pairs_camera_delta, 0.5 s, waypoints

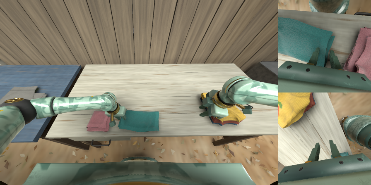R 327 96 479, -1 50 87, -26 84 -48, 32. L -113 167 607, 20 60 78, -98 4 22, 34. Base. Head 0 52. Camera 1379, 0 -61 -79

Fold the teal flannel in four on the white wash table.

R: position x=+0 y=+0 z=+1 | L: position x=+7 y=+1 z=+1 rotation rx=+0.2 ry=+0.7 rz=-0.6 grip=-11 | base forward=+0 left=+0 turn_left=+0.0
